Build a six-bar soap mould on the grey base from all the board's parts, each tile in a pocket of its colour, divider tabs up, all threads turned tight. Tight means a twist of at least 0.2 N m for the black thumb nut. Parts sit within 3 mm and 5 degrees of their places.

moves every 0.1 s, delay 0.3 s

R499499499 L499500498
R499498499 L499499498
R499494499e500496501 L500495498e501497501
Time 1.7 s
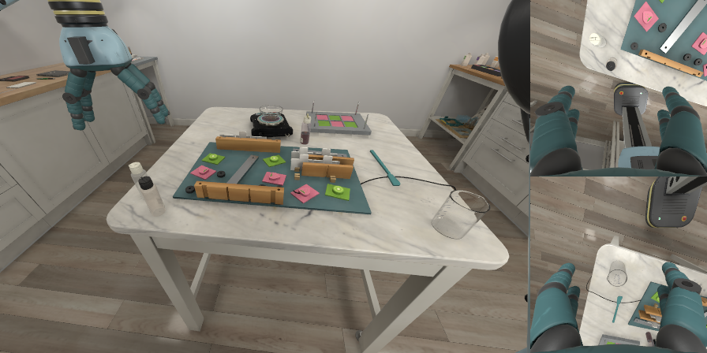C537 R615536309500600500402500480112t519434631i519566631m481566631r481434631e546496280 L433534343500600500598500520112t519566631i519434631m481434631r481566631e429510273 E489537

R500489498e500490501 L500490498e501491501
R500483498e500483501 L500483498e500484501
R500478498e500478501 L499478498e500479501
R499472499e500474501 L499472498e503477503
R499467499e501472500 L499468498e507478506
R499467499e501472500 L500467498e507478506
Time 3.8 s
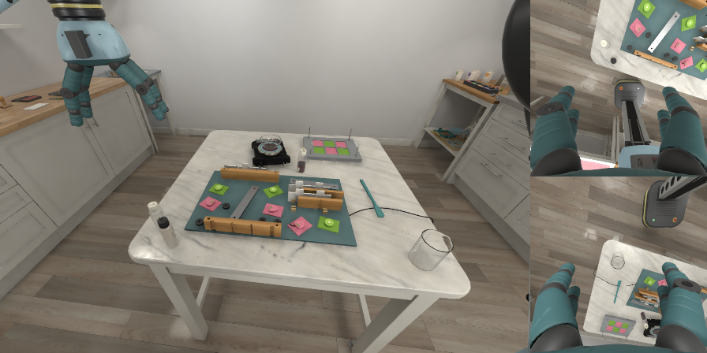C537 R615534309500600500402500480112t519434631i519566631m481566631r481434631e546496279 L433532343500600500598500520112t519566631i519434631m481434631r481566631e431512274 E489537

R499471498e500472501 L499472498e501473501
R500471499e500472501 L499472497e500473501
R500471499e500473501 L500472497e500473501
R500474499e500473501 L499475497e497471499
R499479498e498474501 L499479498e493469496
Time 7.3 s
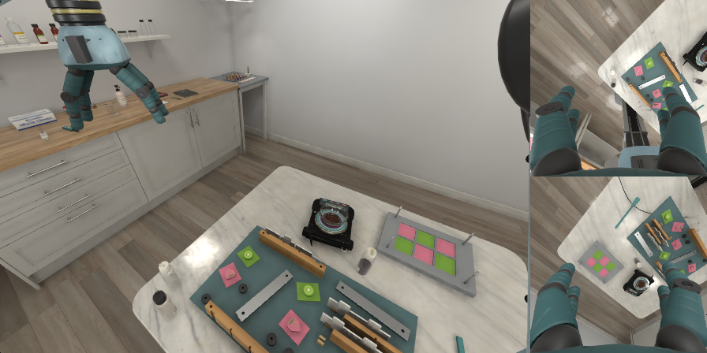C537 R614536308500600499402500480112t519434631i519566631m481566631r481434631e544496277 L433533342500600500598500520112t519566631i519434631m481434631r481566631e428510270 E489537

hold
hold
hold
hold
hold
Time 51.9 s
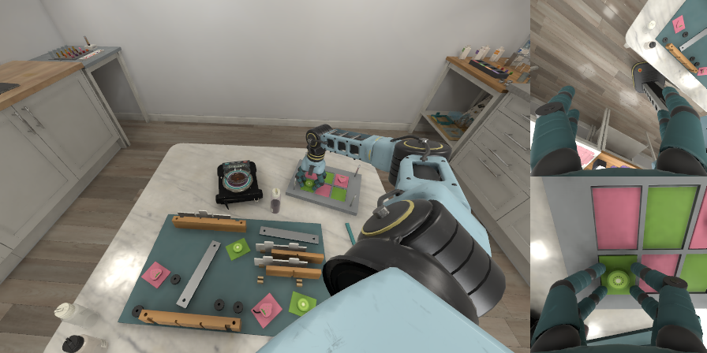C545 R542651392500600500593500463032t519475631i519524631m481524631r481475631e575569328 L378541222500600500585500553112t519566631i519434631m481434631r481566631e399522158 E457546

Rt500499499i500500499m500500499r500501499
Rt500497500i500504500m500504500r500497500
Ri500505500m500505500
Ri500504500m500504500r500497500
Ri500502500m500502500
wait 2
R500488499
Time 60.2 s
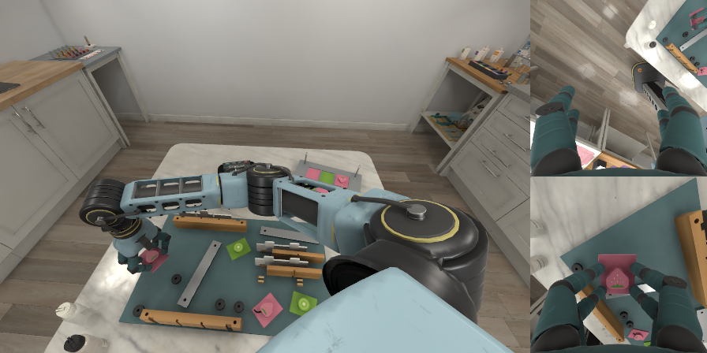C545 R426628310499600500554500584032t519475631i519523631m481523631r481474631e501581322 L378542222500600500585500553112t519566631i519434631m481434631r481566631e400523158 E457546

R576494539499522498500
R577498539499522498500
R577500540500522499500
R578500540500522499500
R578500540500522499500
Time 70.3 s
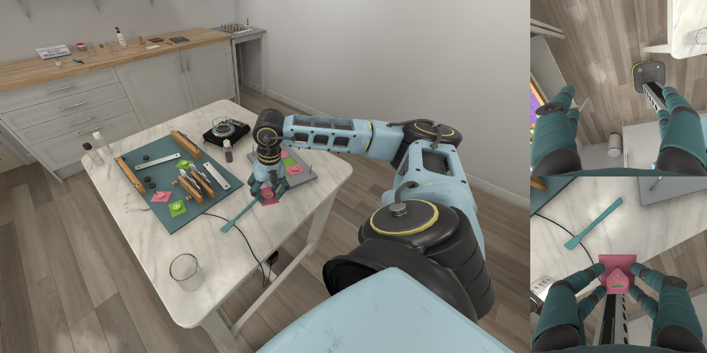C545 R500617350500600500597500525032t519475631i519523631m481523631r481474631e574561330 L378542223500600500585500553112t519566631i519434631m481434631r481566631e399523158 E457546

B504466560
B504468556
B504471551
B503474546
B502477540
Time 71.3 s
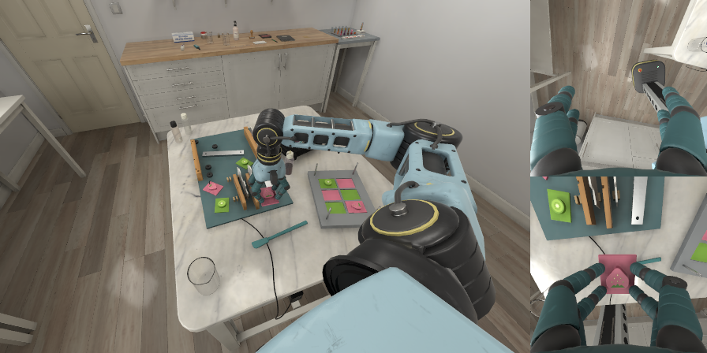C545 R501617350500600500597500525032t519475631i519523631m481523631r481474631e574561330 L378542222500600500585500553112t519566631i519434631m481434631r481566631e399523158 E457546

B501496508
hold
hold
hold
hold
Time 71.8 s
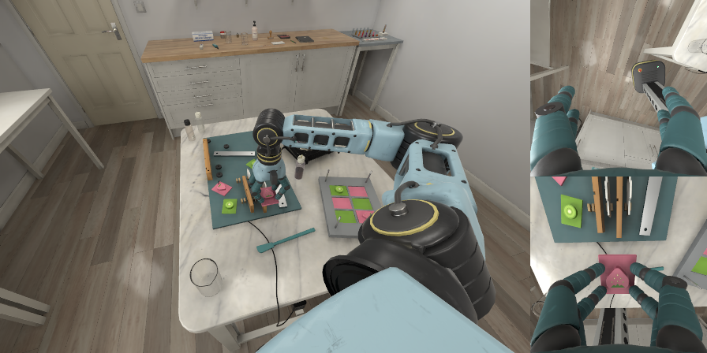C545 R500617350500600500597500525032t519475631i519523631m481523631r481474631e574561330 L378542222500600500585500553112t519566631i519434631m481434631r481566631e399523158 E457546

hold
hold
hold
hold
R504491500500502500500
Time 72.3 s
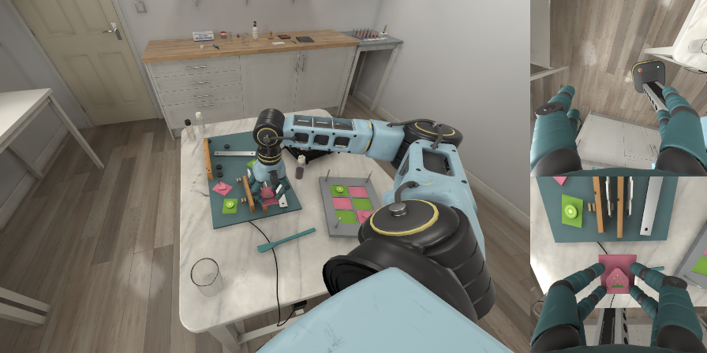C545 R501617350500600500597500525032t519475631i519523631m481523631r481474631e575561330 L378542222500600500585500553112t519566631i519434631m481434631r481566631e399523158 E457546

R511484503500506500500
R526483509500515500500
R542488515500525500500
R554492520500532500500
R559495522500535500500
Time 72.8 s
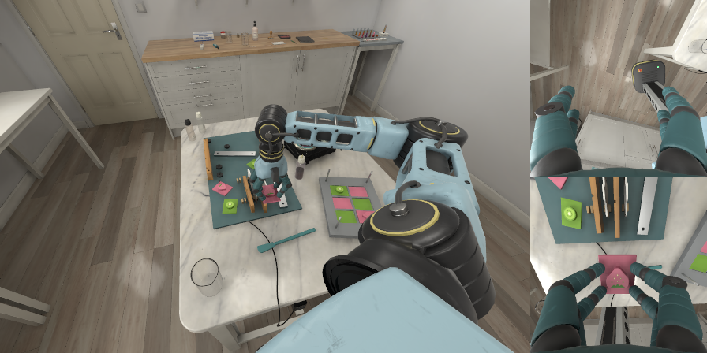C545 R503614351500600500598500521032t519475631i519523631m481523631r481474631e576559330 L378542222500600500585500553112t519566631i519434631m481434631r481566631e399523158 E457546

R561497522500536500500
R561498523500537500500
R561499523500537499500
R561499523500537499500
R562499523501537499500
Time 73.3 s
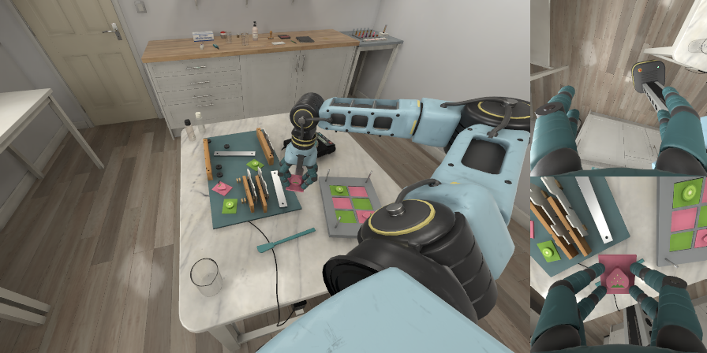C545 R524612360499600500597501476032t519475631i519523631m481523631r481474631e587545320 L378542222500600500585500553112t519566631i519434631m481434631r481566631e399523158 E457546

R562499522501537499500e509487483
R562499522501537499500
R561499522500537500500
R561502522500537500500
R561507523500537499500
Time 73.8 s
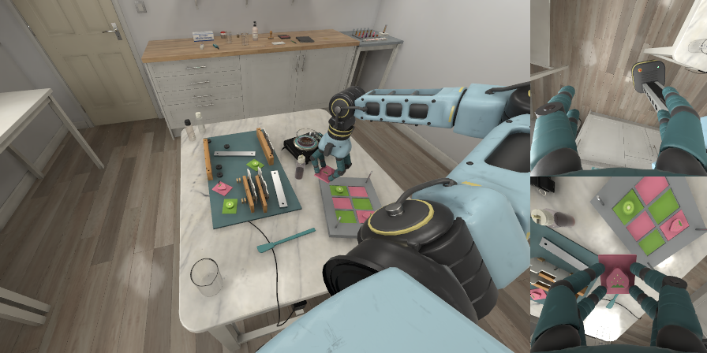C545 R549612370500600500571500429032t519475631i519523631m481523631r481474631e593535311 L378542222500600500585500553112t519566631i519434631m481434631r481566631e399523158 E457546

R561518523500536499500
R559532522500535499500
R551550518501530499500
R540563514501524499500
R526568508501516499500
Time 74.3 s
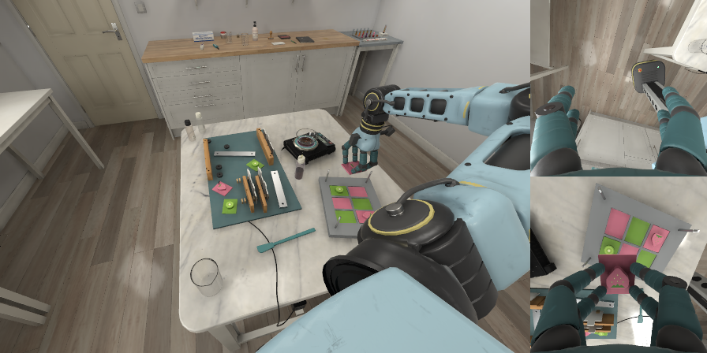C545 R575615380499600499525499403032t519475631i519523631m481523631r481474631e594534310 L378542223500600500585500553112t519566631i519434631m481434631r481566631e399523158 E457546

R515565504501509499500
R507553501
R502538499
R500522498
R499510498
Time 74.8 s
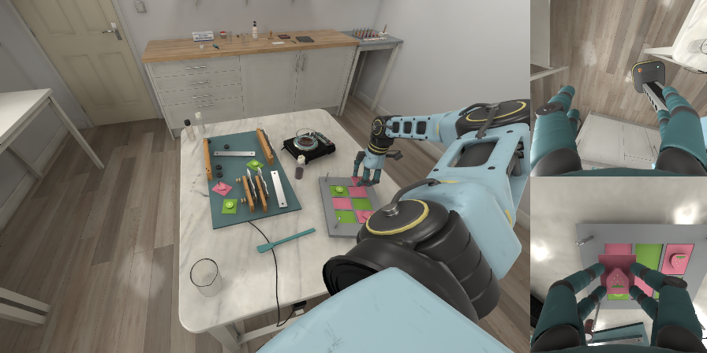C545 R588640385499600499497499400032t519475631i519523631m481523631r481474631e589545318 L378542223500600500585500553112t519566631i519434631m481434631r481566631e399523158 E457546

hold
hold
R499500499500500499500
hold
hold
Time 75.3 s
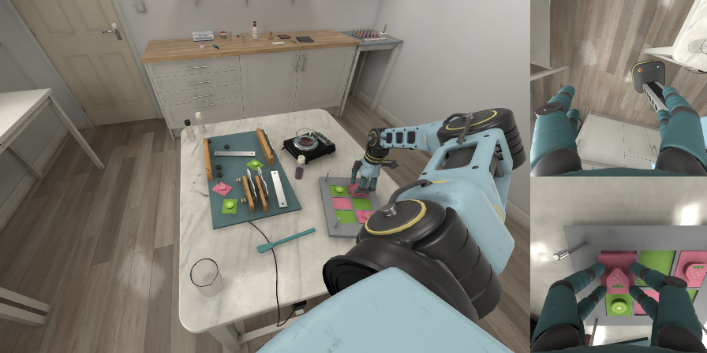C545 R589648385500600500496500400032t519475631i519523631m481523631r481474631e587551321 L378542222500600500585500553112t519566631i519434631m481434631r481566631e399523158 E457546

hold
R500499498
hold
hold
hold
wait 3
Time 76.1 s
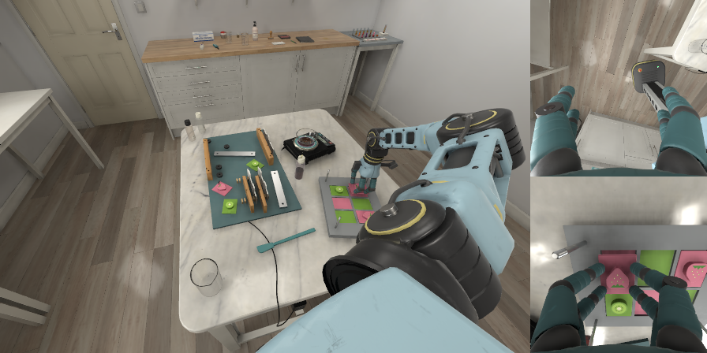C545 R588648385500600500496500400032t519475631i519523631m481523631r481474631e587551321 L378542222500600500585500553112t519566631i519434631m481434631r481566631e399523158 E457546

hold
R499499499
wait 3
R501502498
R502505497
R502507497
R501506498
R501505499
R500504499
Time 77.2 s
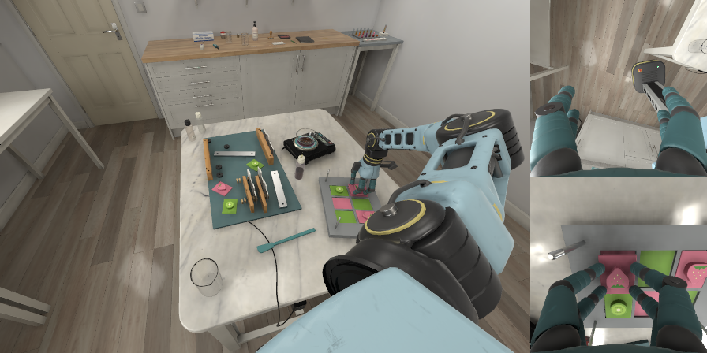C545 R588649384500600500496500400032t519475631i519523631m481523631r481474631e587551321 L378542223500600500585500553112t519566631i519434631m481434631r481566631e399523158 E457546

hold
hold
R500500499
hold
hold
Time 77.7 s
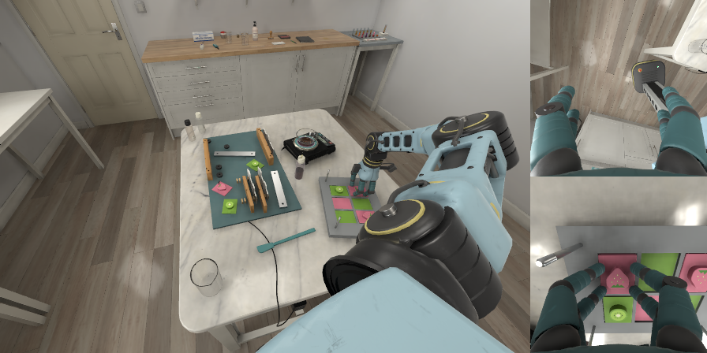C545 R589651384500600500496500400032t519475631i519523631m481523631r481474631e586552322 L378542222500600500585500553112t519566631i519434631m481434631r481566631e399523158 E457546

hold
Rt500513497i500482494m500482494r500519494
Rt500507498i500491497m500491497r500511497
Rt500500499i500501499m500502499r500501499
Rt500497500i500505500m500505500r500497500
Ri500506500m500506500
Ri500505500
Ri500502500m500502500
hold
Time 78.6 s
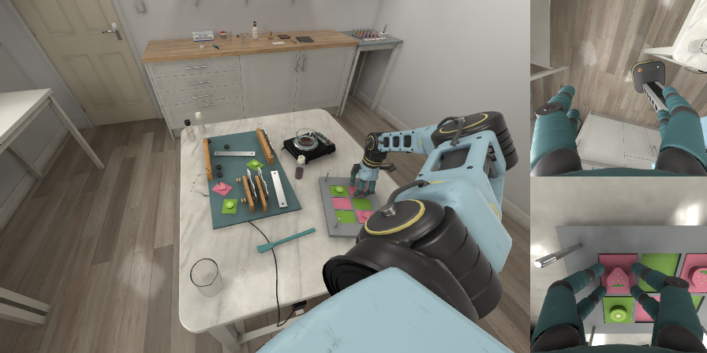C545 R589652384500600500496500400036t519473630i519525631m481525631r481474631e586552322 L378542223500600500585500553112t519566631i519434631m481434631r481566631e399523158 E457546

hold
R500488499
R498476498500499501500
R486461497500495501500
R472454495500490500500
R455460493500483500500
R444471491500479500500
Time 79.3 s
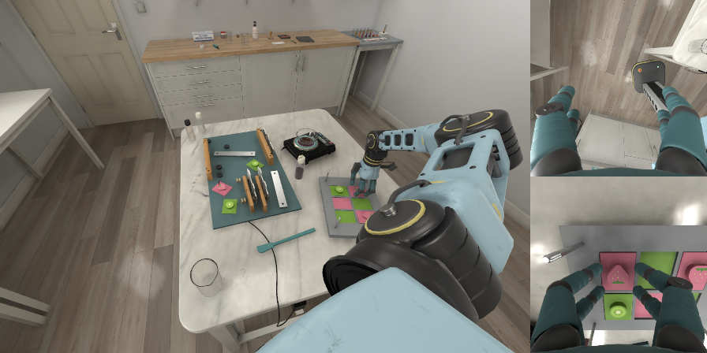C545 R588649384500600500497500400041t519472631i519528631m481528631r481472631e587551321 L378542222500600500585500553112t519566631i519434631m481434631r481566631e399523158 E457546

R437484491500476500500
R435491491500476501500
R434496491500475501500
R435498490500475501500
R434499490500475500500
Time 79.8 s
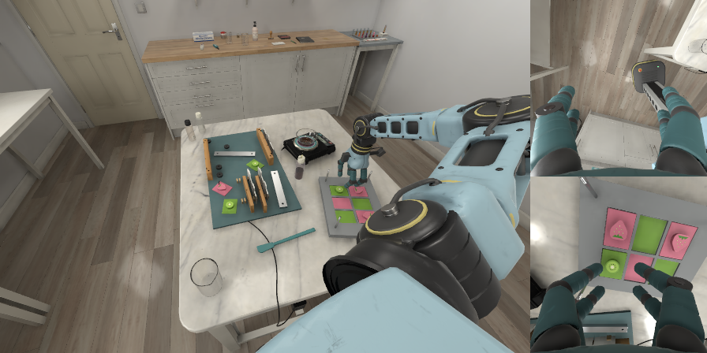C545 R571635382501600500519500402041t519472631i519528631m481528631r481472631e590543318 L378542223500600500585500553112t519566631i519434631m481434631r481566631e399523158 E457546

R434499490500475500500
R434499490500475501500
R434499490500475501500
R434499491500476501500
R434500490500476500500e470529519
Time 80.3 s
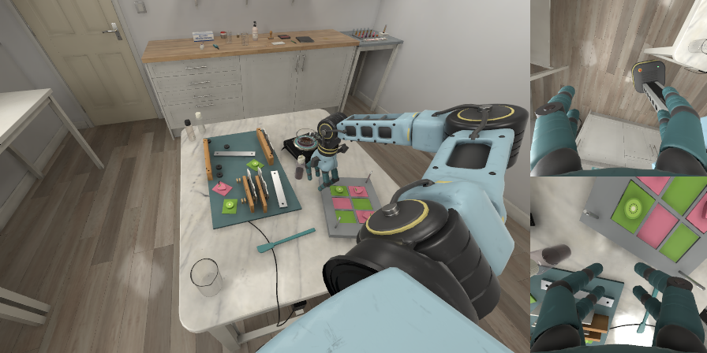C545 R543634379501600500553500415041t519472631i519528631m481528631r481472631e586549322 L378542222500600500585500553112t519566631i519434631m481434631r481566631e399523158 E457546

R435499491500476500500e466527519
R435499490500475500500
R435499490500475501500
R435499490500475501500
R434500491501475501500
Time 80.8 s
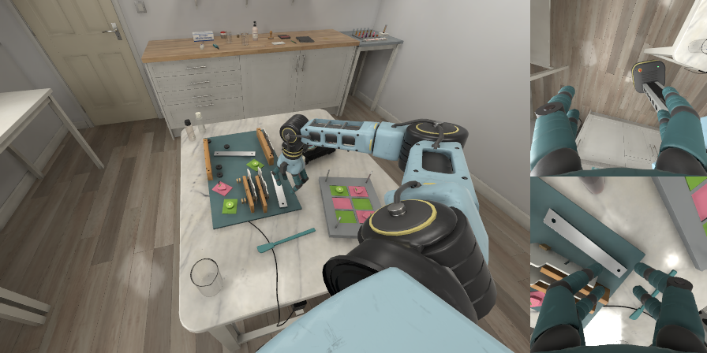C545 R516634375500600500579500439041t519472631i519528631m481528631r481472631e575561330 L378542222500600500585500553112t519566631i519434631m481434631r481566631e399523158 E457546

R434501491501475500500
R435504490501476500500
R436508490501476501500
R443516491500478501500
R452523493501481501500
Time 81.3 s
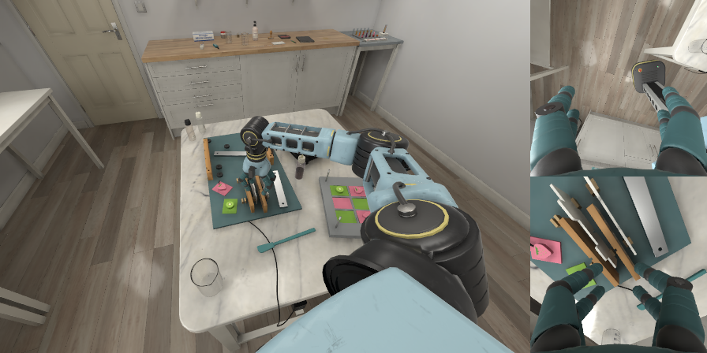C545 R489634372500600500596500470041t519472631i519528631m481528631r481472631e556570336 L378542222500600500585500553112t519566631i519434631m481434631r481566631e399523158 E457546

R469527495
R484525497501494501500
R495518498
hold
hold
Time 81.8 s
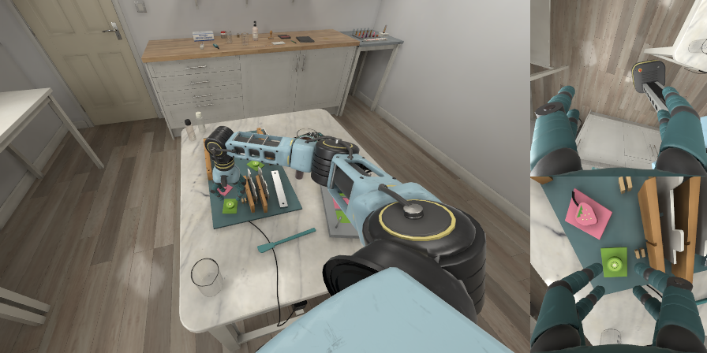C545 R467641369500600500600500499041t519472631i519528631m481528631r481472631e536576337 L378542222500600500585500553112t519566631i519434631m481434631r481566631e400523158 E457546

R502501500500500500500
R501500500
hold
hold
R502505499
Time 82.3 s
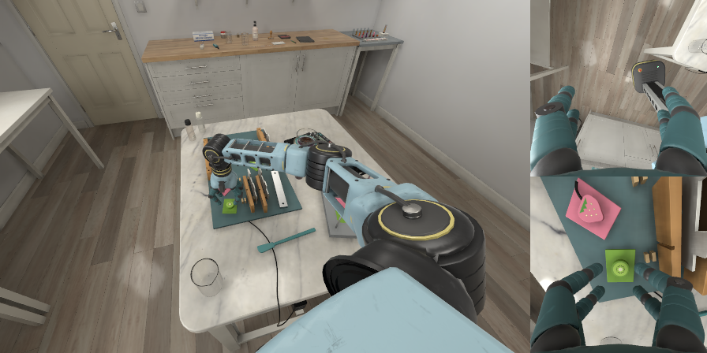C545 R465645368500600500600500501041t519472631i519528631m481528631r481472631e534578336 L378542222500600500585500553112t519566631i519434631m481434631r481566631e399523158 E457546

R503511499
R504517499
R503520500
R502519500
R501515499
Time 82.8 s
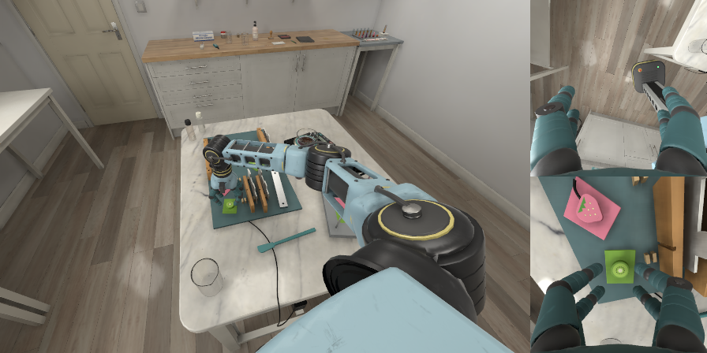C545 R465647368500600500600500501041t519472631i519528631m481528631r481472631e533578336 L378542222500600500585500553112t519566631i519434631m481434631r481566631e399523158 E457546

R501509499
hold
hold
hold
hold
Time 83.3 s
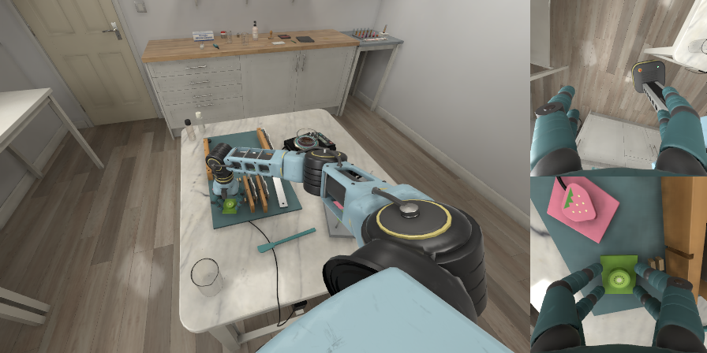C545 R465654368500600500600500501041t519472631i519528631m481528631r481472631e532581334 L378542222500600500585500553112t519566631i519434631m481434631r481566631e400523158 E457546

hold
R502501500
hold
hold
Rt500505500i500495500m500495500r500505500
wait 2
Rt500505500i500495500m500495500r500505500
Rt500500501i500495500m500495500r500505500
Ri500501500m500501500r500505500
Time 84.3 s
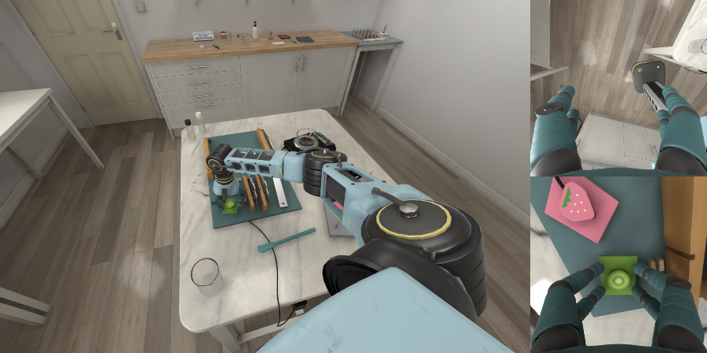C545 R466654369500600500600500501036t519475631i519526631m481526631r481474631e532581335 L378542222500600500585500553112t519566631i519434631m481434631r481566631e399523158 E457546

Rt500504499i500495499m500495499r500505499
Rt500509497i500487496m500487496r500513496
Rt500513495i500480493m500480493r500520493
Ri500479493m500479493r500521493
Rt500514496
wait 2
R502491500
R504479500500501500500
R511461500500504500500
R522449500500508500500
R538450500500514500500
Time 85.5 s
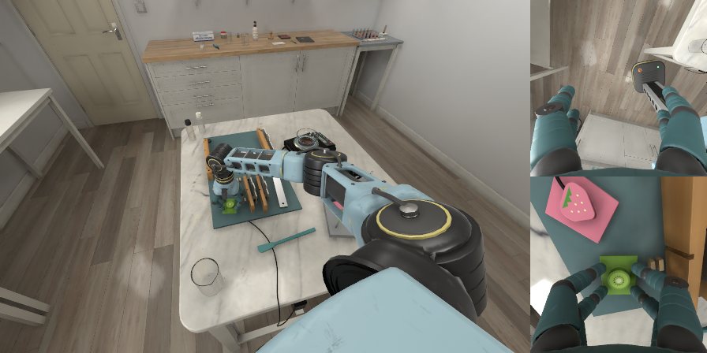C545 R466654368500600500600500501032t519476631i519524631m481524631r481476631e532581335 L378542222500600500585500553112t519566631i519434631m481434631r481566631e399523158 E457546

R551460500500519500500
R560474500500522500500
R563484500499523500500
R564492500499523500500
R563496500499524499500
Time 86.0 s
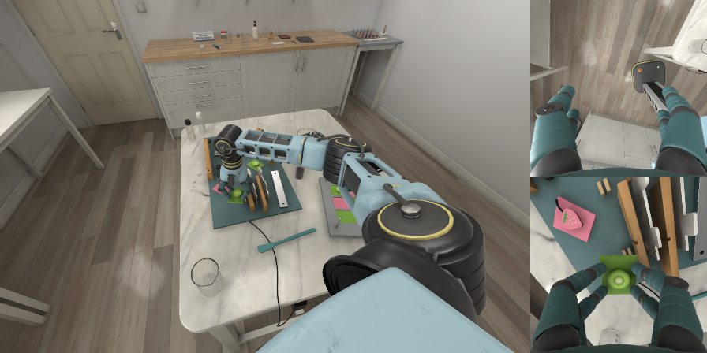C545 R476637369499600501599501488032t519476631i519524631m481524631r481476631e546574337 L378542222500600500585500553112t519566631i519434631m481434631r481566631e400523158 E457546

R563498500499524499500
R563499500499524499500
R564499500500524500500
R564499500500524500500
R563499500500524500500
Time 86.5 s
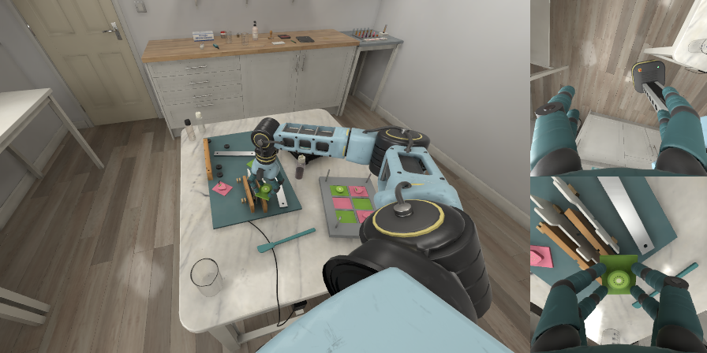C545 R501633369499600500590501456032t519476631i519524631m481524631r481476631e568566333 L378542222500600500585500553112t519566631i519434631m481434631r481566631e399523158 E457546

R563499500499523499500
R563499500499523499500
R562499500500523500500
R562499500500524500500
R563499499500524500500
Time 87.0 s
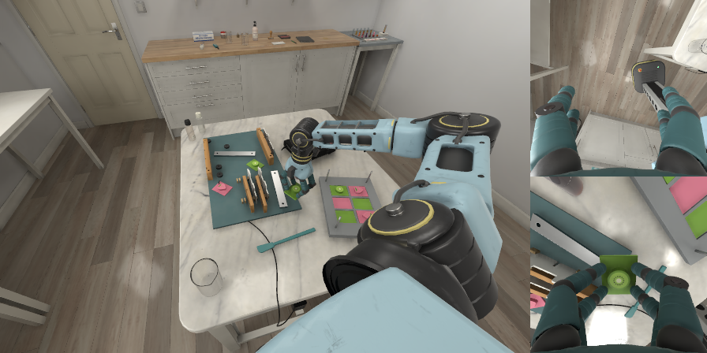C545 R527633369499600500570501428032t519476631i519524631m481524631r481476631e584552324 L378542222500600500585500553112t519566631i519434631m481434631r481566631e399523158 E457546

R563499499500524499500e513480480
R563499500500524499500e511483481
R563501500500523500500
R563504500500523500500
R563509500500523500500
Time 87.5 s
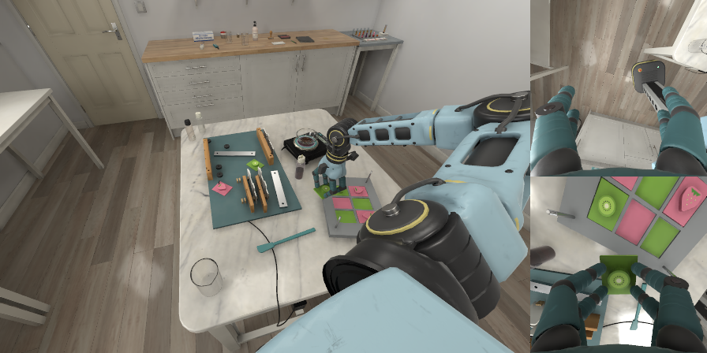C545 R553633370499600500541500409032t519476631i519524631m481524631r481476631e591540315 L378542222500600500585500553112t519566631i519434631m481434631r481566631e399523158 E457546

R560516500500523499500
R551526499500519499500
R539534499500515499500
R524533499
R512528499
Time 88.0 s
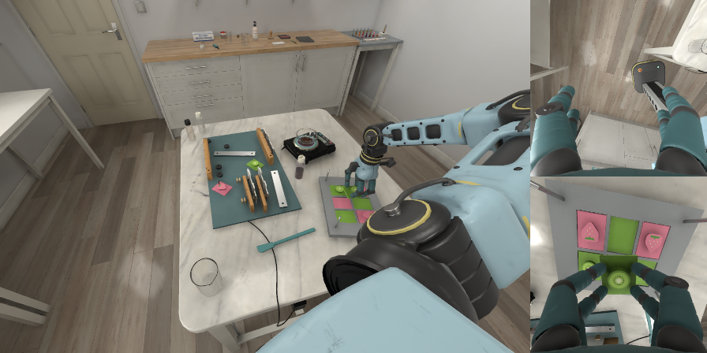C545 R578636370499600500509500400032t519476631i519524631m481524631r481476631e594536310 L378542223500600500585500553112t519566631i519434631m481434631r481566631e399522158 E457546

R504517499
hold
hold
hold
hold
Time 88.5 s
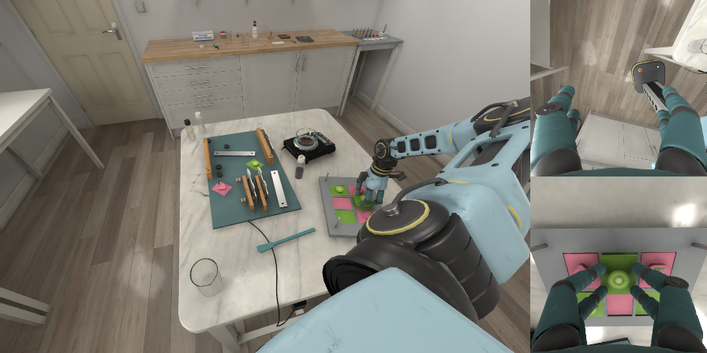C545 R589648370500600500496500400032t519476631i519524631m481524631r481476631e592541314 L378542223500600500585500553112t519566631i519434631m481434631r481566631e399522158 E457546

hold
hold
hold
R499499498
hold
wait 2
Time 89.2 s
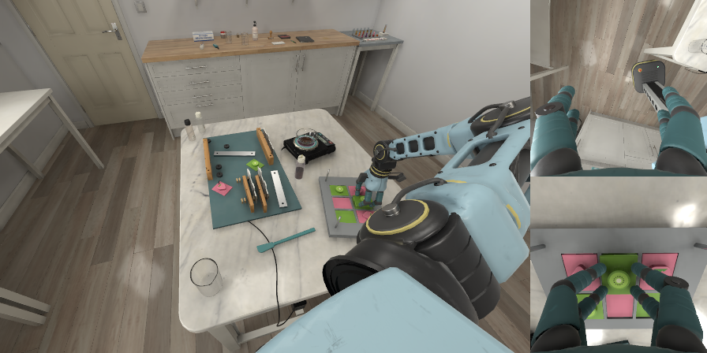C545 R589649370500600500496500400032t519476631i519524631m481524631r481476631e592542314 L378542223500600500585500553112t519566631i519434631m481434631r481566631e399522158 E457546

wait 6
R500501498
R500502498
R500504498
R501504499
R501505499
R500504499
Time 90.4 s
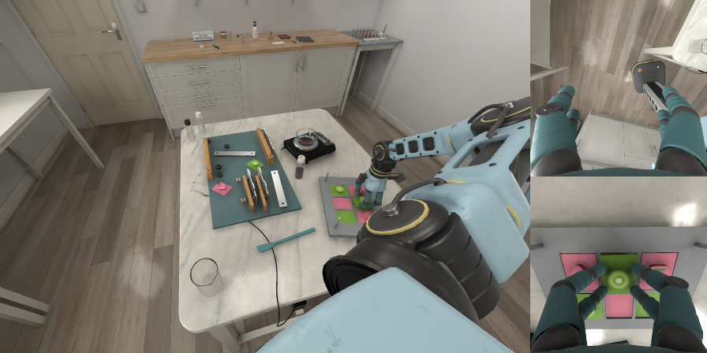C545 R588649370500600500496500400032t519476631i519524631m481524631r481476631e592542314 L378542223500600500585500553112t519566631i519434631m481434631r481566631e399522158 E457546

R500503499
hold
hold
hold
hold
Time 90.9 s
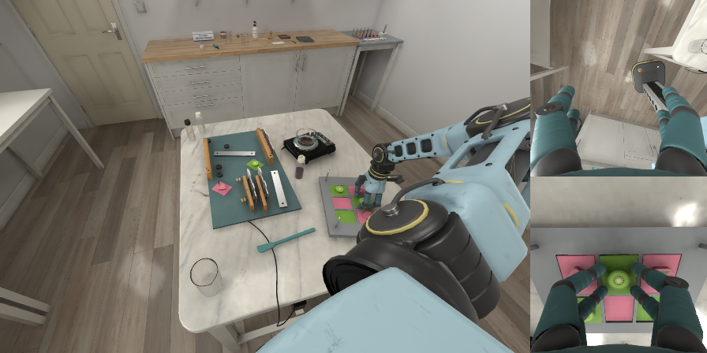C545 R588651370500600500496500400032t519476631i519524631m481524631r481476631e592543315 L378542223500600500585500553112t519566631i519434631m481434631r481566631e399522158 E457546

Rt500510497i500484495m500484495r500515495
Rt500502499i500495498m500495498r500505498
Rt500497500i500502500m500502500r500497500
Rt500496500i500503500m500503500r500496500
Ri500504500m500504500r500496500
Ri500502500m500502500r500498500
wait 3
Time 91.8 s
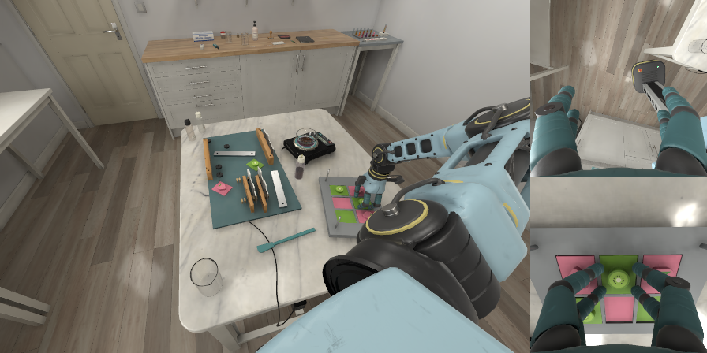C545 R588651370500600500496500400038t519473631i519526631m481526631r481473631e592543315 L378542223500600500585500553112t519566631i519434631m481434631r481566631e399522158 E457546

R500489499
R499476499
R496457498
R491443497500498500500e509471477
R478435497500495500500e508472477
R465435497500492500500e506476479
R449446496500488500500
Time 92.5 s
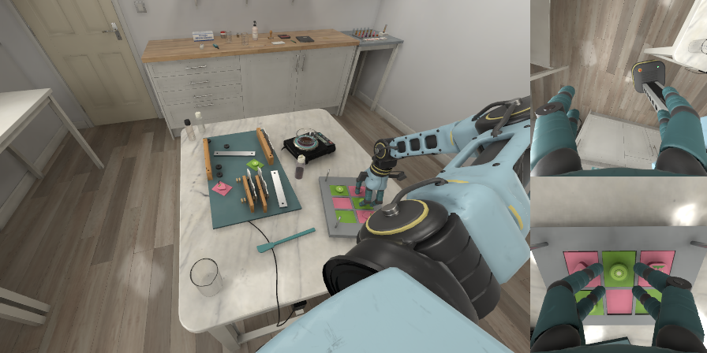C545 R588645370500600500496500400039t519472631i519527631m481527631r481473631e593539312 L378542223500600500585500553112t519566631i519434631m481434631r481566631e399522158 E457546

R437460496500485501500
R427476495499483501500
R423487495499482501500
R421494494499481500500
R422497494500482500500
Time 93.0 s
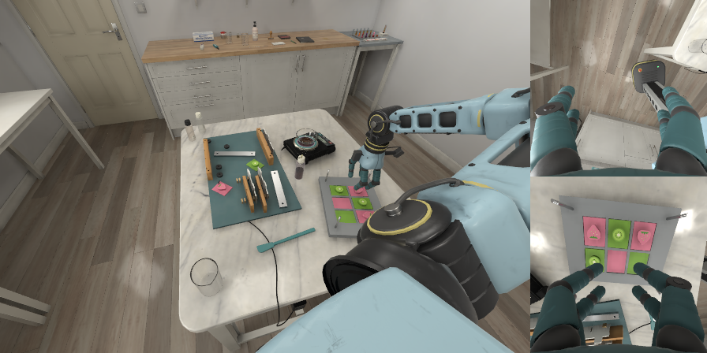C545 R573622369500600501508501400039t519472631i519527631m481527631r481473631e595530306 L378542223500600500585500553112t519566631i519434631m481434631r481566631e399522158 E457546

R429497495500483501500
R438496495500486501500
R453495496500489501500
R468494497501492501500
R482495498
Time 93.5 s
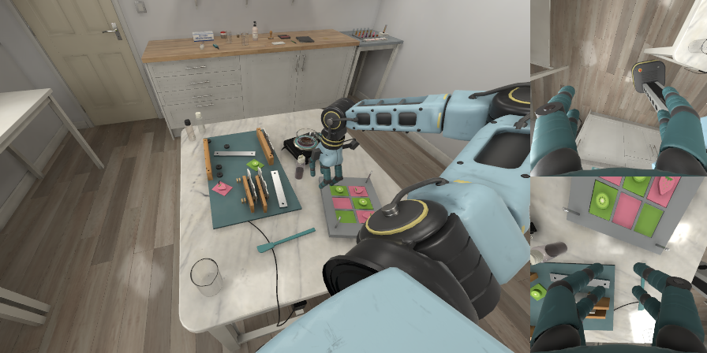C545 R541618367501600500533500406039t519472631i519527631m481527631r481473631e591538315 L378542223500600500585500553112t519566631i519434631m481434631r481566631e399522158 E457546

R492497498
hold
hold
hold
B500502498
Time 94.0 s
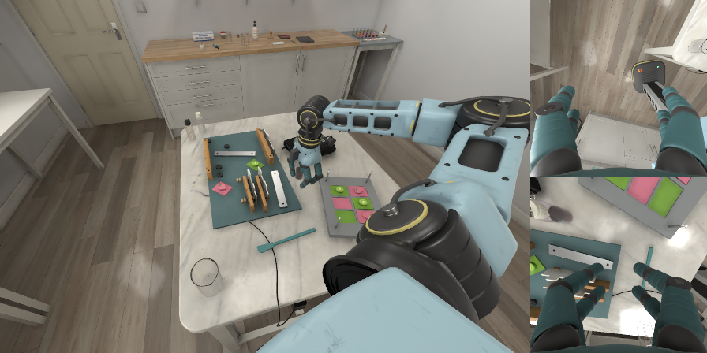C545 R528616366500600500544500410039t519472631i519527631m481527631r481473631e587545321 L378542222500600500585500553112t519566631i519434631m481434631r481566631e399523158 E457546

B501509491
B503518480
B505527470
B506536461
B508544452
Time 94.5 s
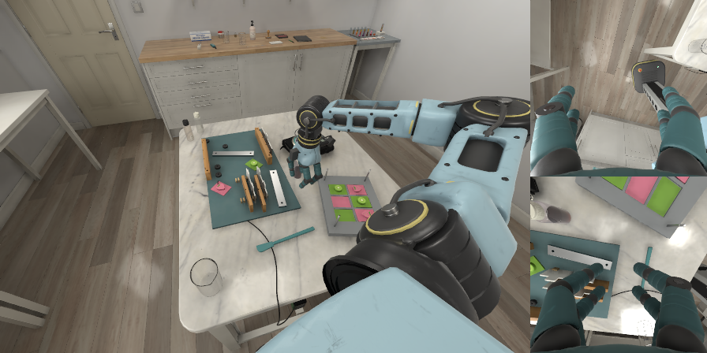C545 R527617366500600500544500410039t519472631i519527631m481527631r481473631e586545321 L378541222499600500585501553112t519566631i519434631m481434631r481566631e399523157 E457546

R499499498500500500500 B509550445
B511555439
B512559434
B513562431
B513563429
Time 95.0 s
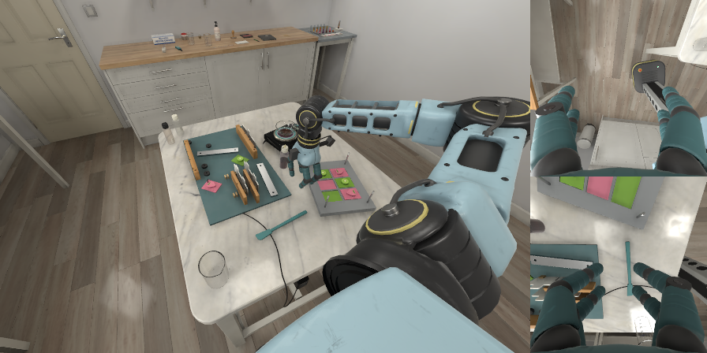C545 R527616366500600500544500410039t519472631i519527631m481527631r481473631e587545325 L377542222500600500585500553112t519566631i519434631m481434631r481566631e403523157 E457546

B513564429
B512563430
B512560433
B511556438
B510551444
